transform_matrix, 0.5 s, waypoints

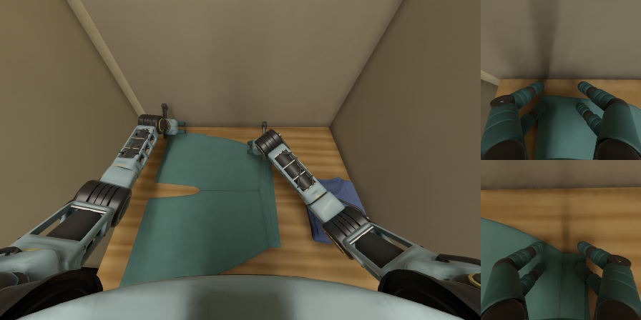R 597 -88 193, 57 0 -82, -1 -100 0, 47, tips 19 -32 131, 19 32 131, -19 32 131, -19 -32 131. L 717 308 194, 66 0 -75, 0 -100 0, 48, tips 19 32 131, 19 -32 131, -19 -33 131, -19 32 131. Base. Head 0 55. Camera 126 1 779, 57 0 -82, 0 -100 0
right matrix: 0.820 -0.007 0.573 0.597 -0.006 -1.000 -0.004 -0.088 0.573 0.000 -0.820 0.193; gripper: 0.047; thumb: 0.019 -0.032 0.131; index: 0.019 0.032 0.131; middle: -0.019 0.032 0.131; ring: -0.019 -0.032 0.131
left matrix: 0.747 -0.001 0.665 0.717 -0.001 -1.000 0.000 0.308 0.665 -0.001 -0.747 0.194; gripper: 0.048; thumb: 0.019 0.032 0.131; index: 0.019 -0.032 0.131; middle: -0.019 -0.033 0.131; ring: -0.019 0.032 0.131
base: 0.000 0.000 0.000
head: 0.000 0.960

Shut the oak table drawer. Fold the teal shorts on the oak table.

right matrix: 0.820 -0.007 0.573 0.597 -0.006 -1.000 -0.003 -0.088 0.573 -0.001 -0.820 0.182; gripper: 0.048
left matrix: 0.747 -0.001 0.665 0.718 -0.001 -1.000 -0.001 0.307 0.665 -0.001 -0.747 0.184; middle: -0.019 -0.032 0.131
